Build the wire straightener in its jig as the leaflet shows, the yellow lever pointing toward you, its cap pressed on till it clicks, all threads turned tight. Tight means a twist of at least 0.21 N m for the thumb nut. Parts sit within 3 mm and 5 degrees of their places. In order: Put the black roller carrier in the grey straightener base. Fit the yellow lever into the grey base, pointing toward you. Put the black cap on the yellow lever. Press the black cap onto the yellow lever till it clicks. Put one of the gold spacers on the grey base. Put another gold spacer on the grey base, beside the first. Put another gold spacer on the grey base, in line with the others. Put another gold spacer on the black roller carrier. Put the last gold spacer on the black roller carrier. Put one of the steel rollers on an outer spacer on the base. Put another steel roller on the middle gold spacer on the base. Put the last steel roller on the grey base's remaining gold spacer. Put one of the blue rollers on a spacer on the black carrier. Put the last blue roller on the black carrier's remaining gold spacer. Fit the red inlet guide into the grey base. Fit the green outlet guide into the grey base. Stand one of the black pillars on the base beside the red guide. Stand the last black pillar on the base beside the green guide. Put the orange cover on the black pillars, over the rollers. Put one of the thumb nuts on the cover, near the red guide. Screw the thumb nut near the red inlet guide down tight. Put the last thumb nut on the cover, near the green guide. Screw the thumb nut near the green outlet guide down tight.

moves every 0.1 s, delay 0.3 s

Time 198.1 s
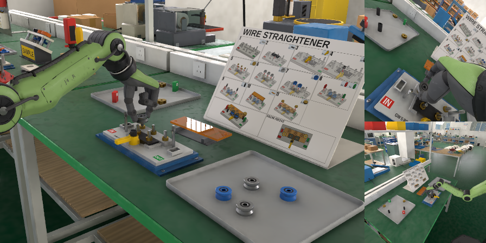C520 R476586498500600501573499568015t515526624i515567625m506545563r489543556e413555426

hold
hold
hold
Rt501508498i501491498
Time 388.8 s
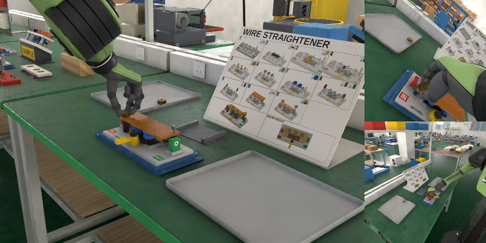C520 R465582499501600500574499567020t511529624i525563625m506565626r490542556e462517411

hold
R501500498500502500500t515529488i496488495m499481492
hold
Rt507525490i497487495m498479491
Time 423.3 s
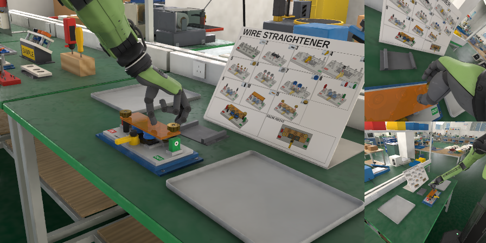C520 R492581479499600500600501502044t515519625i524575625m508579626r490540566e460498413

R512500501501499498500i498492500m500498500
R510501517i500498500
R504504520500501499500
R500503514m500501500
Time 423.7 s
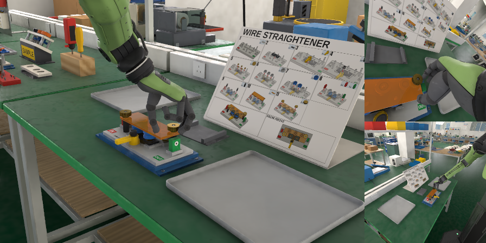C520 R494582468500600500600500503042t515519625i524577625m506575625r490540566e464490407

hold
R500499499500500500500
R500499499
hold
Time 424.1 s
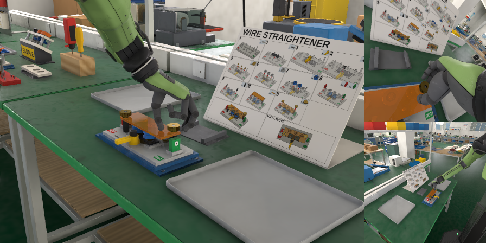C520 R496583474501600500600499502041t515519625i524575625m506575625r490540566e462495411

hold
hold
R501499500
hold
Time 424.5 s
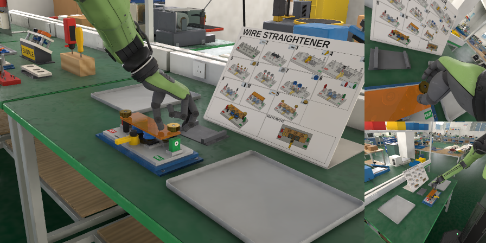C520 R496583474501600500600499502042t515519625i524575625m506576625r490540566e462495411

R500500501500500500500
hold
hold
R499498507
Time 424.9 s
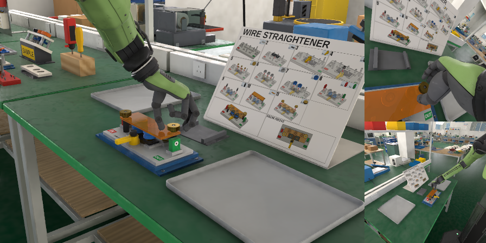C520 R497583474501600500600499502042t515519625i524575625m506576625r490540566e462495411

R497497514500499500500
R490497518500500501500
R485499513500501502500
R488500495
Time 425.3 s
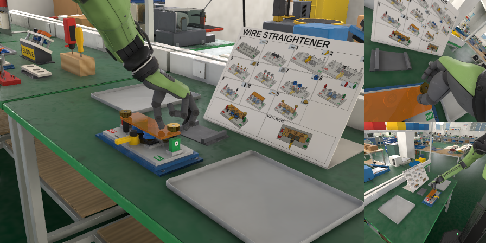C520 R496582476501600500600499502042t515519625i524575625m506576625r490540566e462495412

R494500475
R500500464
R504501461499501500500m498492499
R508501479499500499500m499491499
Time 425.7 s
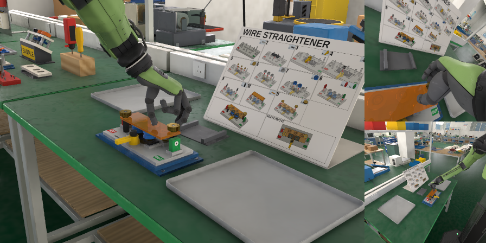C520 R492582479499600501600501502043t515519625i524575625m507579626r490540566e460498413

R511500503500499498500i498493500m500498500
R508500526i499499500
R501501535m500501500
R492500531500501501500i500501500
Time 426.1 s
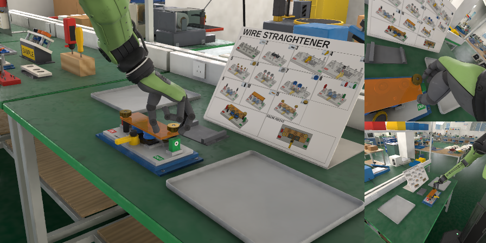C520 R495582468500600500600500503041t515518625i524575625m506574625r490540566e464490407

R486499517500501502500
R488499494
R495499474
R501501464
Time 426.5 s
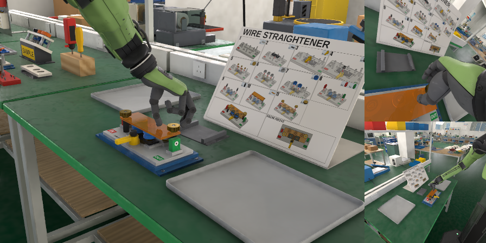C520 R494582480500600500600500502041t515519625i523575626m506575626r490540566e461497414

R504502461499501500500
R508501478499501499500m499491498
R511500502500499498500i499493499m500497499
R508500526i500498500m501500500
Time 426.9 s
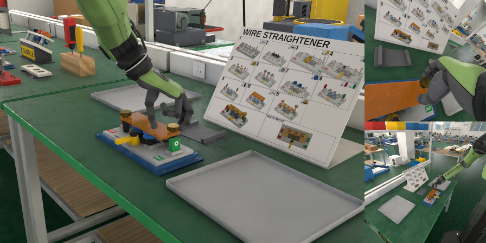C520 R493582472499600501600501503047t515519625i526581626m506579626r490540566e462494409

R501500536m500501501
R492500531500501501500i500501500m500501500
R486499517500502502500
R488499493
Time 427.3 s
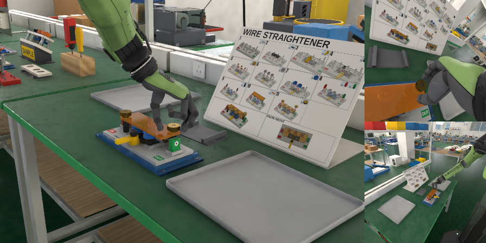C520 R496582474501600500600499504041t515518625i524575625m507574625r490540566e463493409

R494499474
R500500463
R504501462
R509501477499501499500m498489499
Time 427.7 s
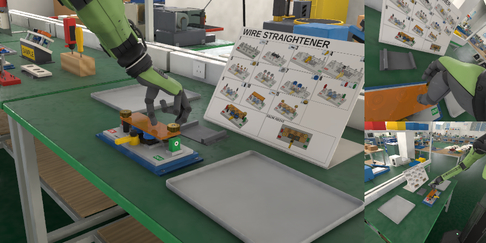C520 R492582479499600501600501502043t515519625i524575625m508579626r490540566e460498413

R511500502501499498500i498493500m499497500
R508500524
R501501535i500499500m500501500
R492500532499501501500i500501500
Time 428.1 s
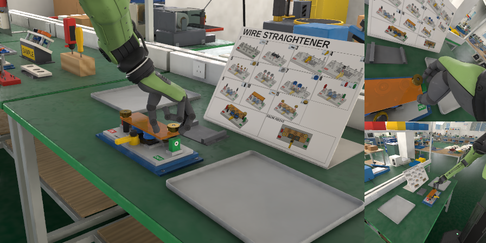C520 R495582468500600500600500502042t515519625i524576625m506574625r490540566e464490407

R486499517499502502500
R488499493
R495499474
R501500464
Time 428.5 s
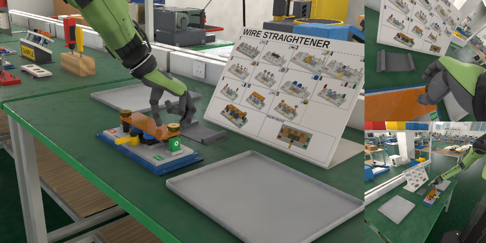C520 R494582480500600500600500502041t515519625i524575626m506575625r490540566e461497414

R505502459m498494499
R508501477499501499500m498490498
R511500500501498498500i498493499m500497499
R509500517500492499500i500498500m499500500
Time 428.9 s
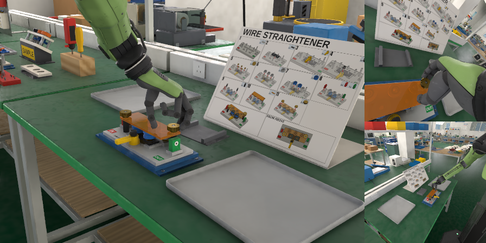C520 R492582474499600501600501503047t515519625i525578626m508583627r490540566e462494409

R504502520499487501500m500501501
R501502513499484501500
R501501503500482501500
R500499499500482501500
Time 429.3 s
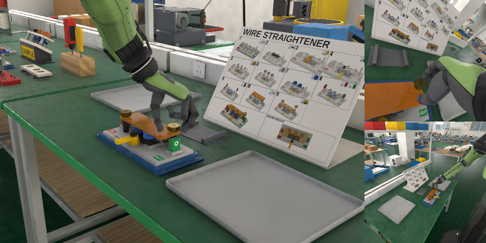C520 R496582472500600500600499510041t515518625i523575625m506574625r490540566e464491408

R500499499500482501500
R500499501500482501500
R500500501500482501500
R500500501500482501500
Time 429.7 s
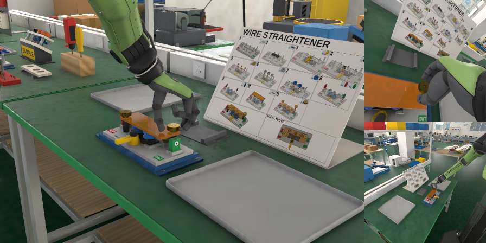C520 R496583474499600499594501534041t515519625i524575626m506575626r490540566e466488408

R500500499500482500500
R500499500500482500500
R500499500500484500500
R500500500500490500500
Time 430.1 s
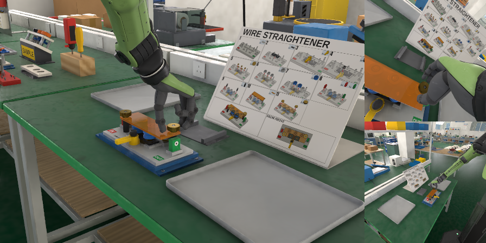C520 R497583474498600498582503558041t515519625i524575626m506575626r490540566e469484407

hold
R500500500
hold
hold
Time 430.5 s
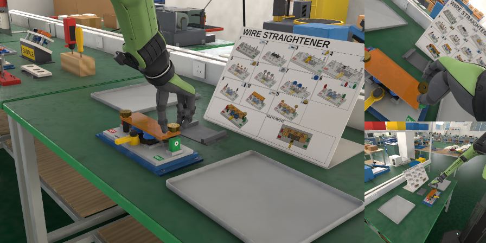C520 R497583474498600498569503572041t515519625i524575626m506575626r490540566e471480407

hold
hold
R499500500
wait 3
R500500499t500506500i500494500m500494500
R499500498
Rt500506500i500494500m500494500
Rt500505500i500494500m500494500
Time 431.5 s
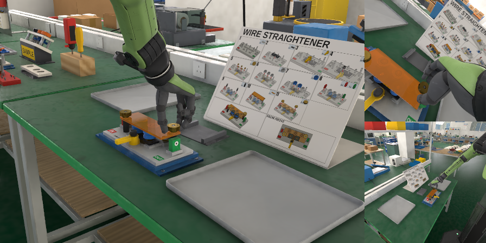C520 R496583474498600498569503572041t515519625i524575626m506575626r490540566e471481407

Rt500505500i500494500m500494500
Rt500505500i500498500m500499500
Rt500502499i500497499m500498499
Rt501515495i499491497m500492496r500500499
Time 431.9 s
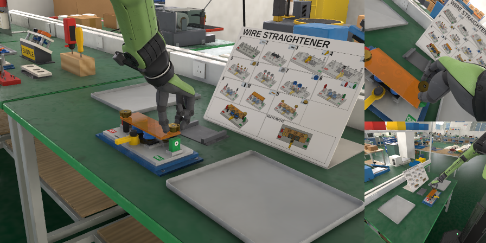C520 R496583473498600498569503572027t515525625i524568626m506568626r490540566e471480407

Rt503528490i498484495m500485494r500500497
R500499500500501500500t504536485i497480493m499481492
R500499500500507500500r500500497
R500499500500514500500t504532487i496483494m499483493r500500497
R500499499500517500500t504533486
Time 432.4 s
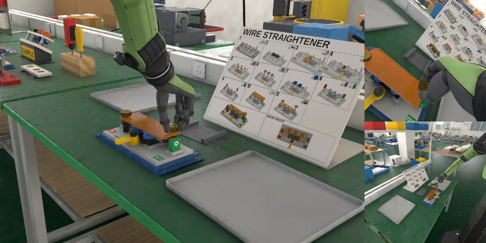C520 R496583474498600498569503572021t515529624i525565625m506566625r490540564e471480407

R500499499500518499500t504526490i497487496m500486494r500500497
R500500499500518499500t505525491i498487496m500487495
R500500499500518499500t507528489i498485495m500485494r500501497
R500500499500519499500t508532487i497484494m500483493
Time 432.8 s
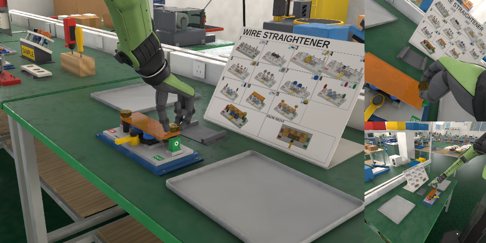C520 R496583474497600498580503560020t513529624i524564625m505565625r490540561e470482407

R500500499501519499500t510535485i496483494m500482492r500501498
R499500499501518499500r500501499
R499500499500518499500t512535485r500501499
R499500498500518498500i496483493m499481491r500502499
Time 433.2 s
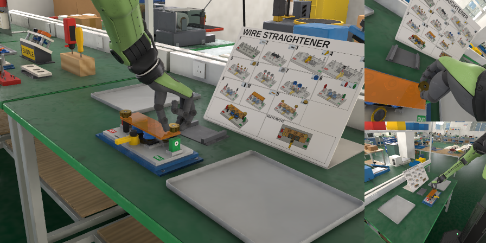C520 R496583474498600499593502537019t511530624i525563625m506565625r490541557e467487407

R499500498500519498500
R499500499500519498500t514534484m498481491
R498500498500518498500
R499500498500511499500t516535484
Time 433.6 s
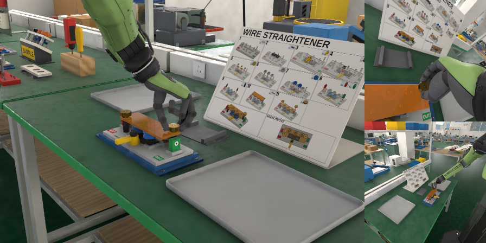C520 R496583474500600500600500509019t509530624i525563625m507565625r490543556e464492409

hold
R499500498t518534485i496482493m499480491
R499500498500501500500
Rt515527490i496486495m500485494
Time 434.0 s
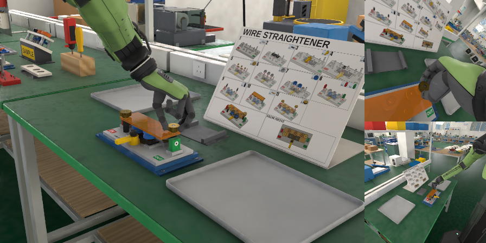C520 R496583474502600500600498490019t508531623i525563625m506566626r490544556e461497412

Rt504509498i498495499m501496499
R499499500t498499500i499500500m501502501
Rt498498500i499501500m500503500
Rt500497499i499502499m500504499
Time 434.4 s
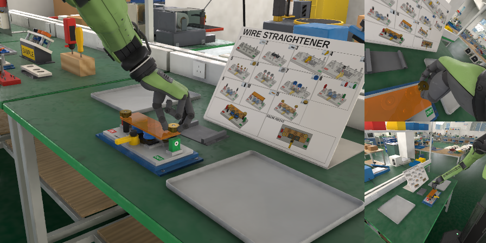C520 R496583473502600500599498490018t510531623i527563625m505564625r490544556e461497412

Rt500496499i499503499m500505499
Rt503492500i499507499m501507500r500498504
Rt505494501i499507500m501503500r500497506
Ri498504500r500497507
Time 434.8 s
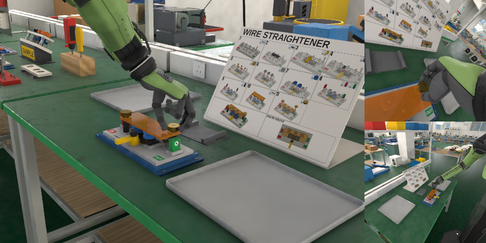C520 R496583473502600500599498489024t508528623i526566626m505568626r490544556e461497412

R500500501500499500500t504499501i498500500r500499506
R501500501500493501500r500500504
R502500502500486501500
R501500501500483502500r500500501
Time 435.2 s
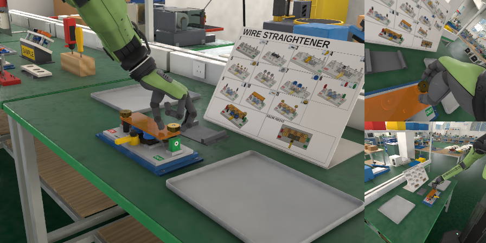C520 R496583473502600500599498489037t513521624i524574625m506573625r490540562e461497412

R500500500499482502500r500500501
R500500500499482501500
R500500500500482501500
R500500500500482501500
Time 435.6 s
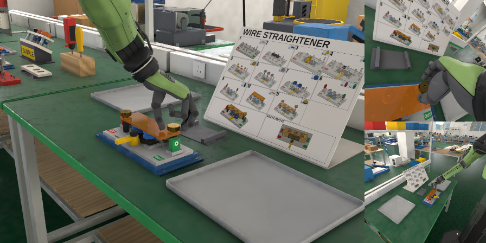C520 R496583474501600500600499509037t515521624i523573625m506573625r490540565e463494410

R500500500500483501500
R500499500500489501500
hold
hold
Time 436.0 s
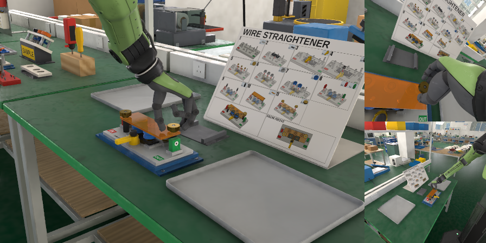C520 R496583474499600499594502534037t515521624i523573625m506573625r490540566e466488408

hold
Rt500505500i500496500m500495500
R500500500
Rt500505500m500495500
Rt500504500i500496500m500495500
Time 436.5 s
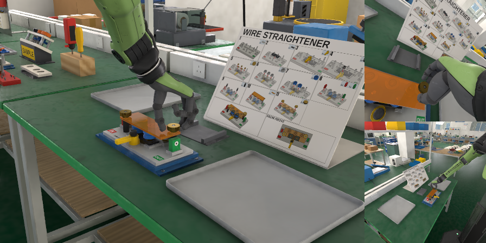C520 R496583474498600499591502541037t515521624i523573625m506573625r490540566e467486407

Rt500504500m500495500
Rt500499500i500496501m500499500
Ri500496501
R500500500500501500500i500495500m500500499
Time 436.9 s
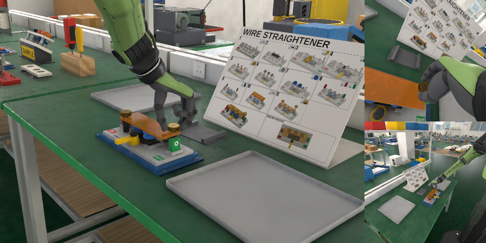C520 R496583474498600499591502540026t515526624i523568625m506567625r490540566e467486407

R499500499500507499500t501508498i500496498m500495498
R499500499500514499500t502521494i499491496m499489496r500500497
R499500499500518499500t503531489i498486494m499485494
R499500499501519499500i497486495m499485494r500500497
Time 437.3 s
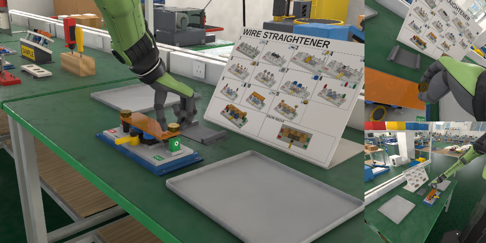C520 R497583474498600499592502540026t515525625i524564626m507567626r490540566e467486407

R499500499501518499500t504524492i498488496m500487495r500500497
R500500499500518498500t506527490i497487496m499485494
R500500499500518498500t508530488i497485495m499482492r500500497
R499500498500517498500t510534486i497484494m499481491r500501497
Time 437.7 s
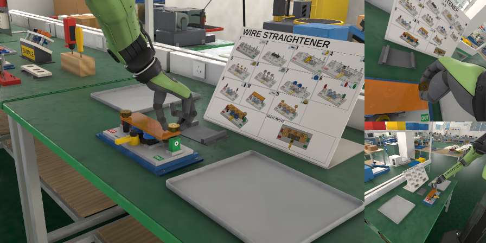C520 R496583474499600500598501521020t513529624i524563625m506565625r490540563e465491409

R499500498500511499500t512533486
Rt514533486m499480491r500501497
Rt515533486
R500500498499501500500
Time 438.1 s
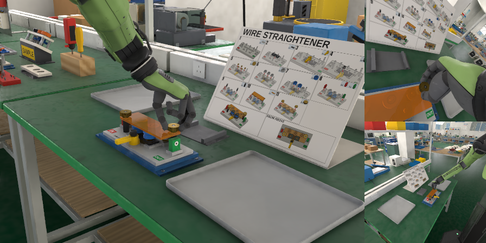C520 R496583474502600501600498494019t508530623i525561625m506566625r490541559e461496412

Rt516533486i495485494r500501499
hold
Rt513526491i497488496m498484494
R500499498t505509498i500496499m499494498
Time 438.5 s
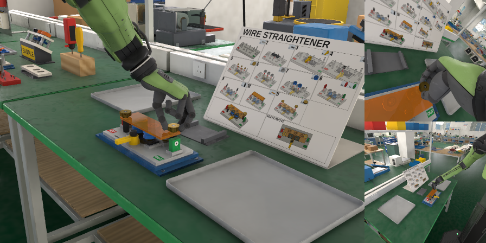C520 R496583474502600501599498490019t508530623i526561625m507566625r490542557e461497413

Rt500499500i501500500m500501500r500499501
R500499498t500498500i500502500m501502500
Rt500497500i500503500m501503500
R499499499500500500500t500497500i500503500m500504500
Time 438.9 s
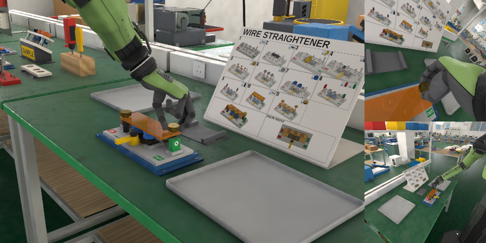C520 R496583474503600500599498490020t508529623i526562625m506567626r490543556e461497413

Rt503490501i500511500m500508500r500499504
Rt505492501i499512500m499506500r500499505
Rt505495501i497509500r500499506
Rt504499500i498502500r500500505
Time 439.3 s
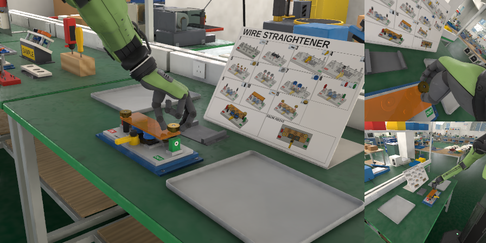C520 R496582474503600500599497489028t508525623i526566625m507571626r490542557e461497413

R500499501t502497500i499501500m500502500r500500504
R500493500501496499500t501496500i500503500m500504500
R500485500501492499500
R500475499501489497500
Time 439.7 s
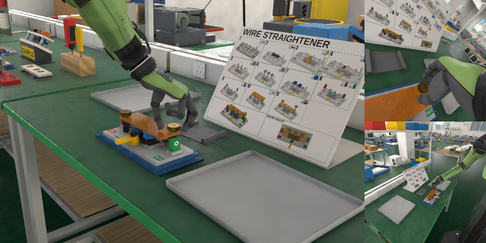C520 R496582474503600500599497489043t514518624i524576625m506576626r490540564e461497413

R500469500501487497500
R500469500501486498500
R500474500501486499500
R500478500501486501500
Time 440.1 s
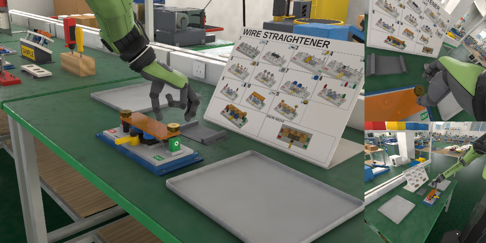C520 R497575474505600502600495501050t514515624i524579625m506580626r490540566e466490410

R500482500501487503500
R500485499500490503500
R498489500499494502500
R498492500
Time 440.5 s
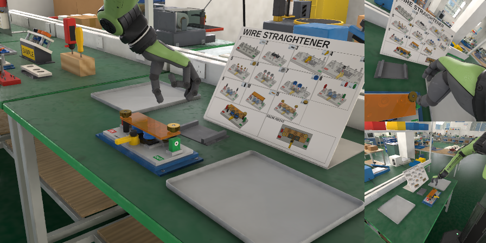C520 R497564474506600505597493521050t514515624i524580625m506580626r490540566e478471411

R498494499500501500500
hold
R500499498
hold
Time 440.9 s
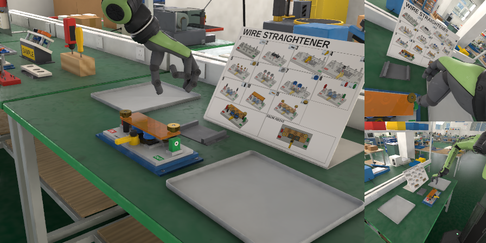C520 R496559474503600505596496529050t514515624i524580625m506580626r490540566e488454423

hold
hold
hold
hold
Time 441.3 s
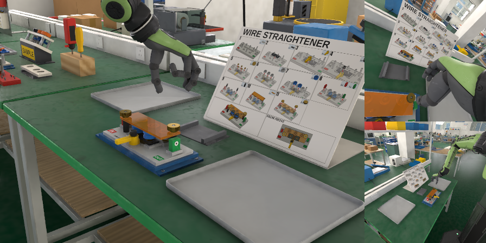C520 R496559474503600505596496528050t514515624i524580625m506580626r490540566e489452426

hold
hold
hold
hold
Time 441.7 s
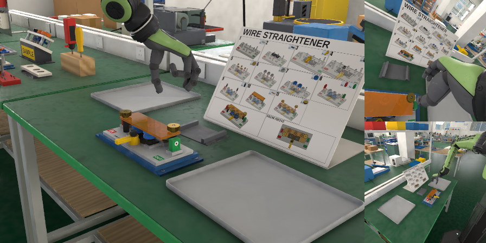C520 R496559474503600505596496528050t514515624i524580625m506580626r490540566e489452426

hold
hold
hold
hold
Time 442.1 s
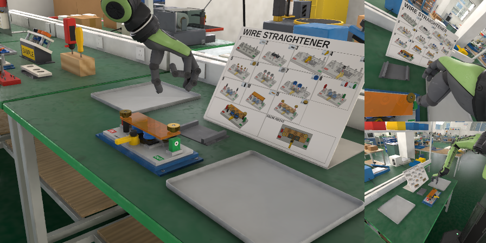C520 R496559474503600505596496528050t514515624i524580625m506580626r490540566e489452426

done
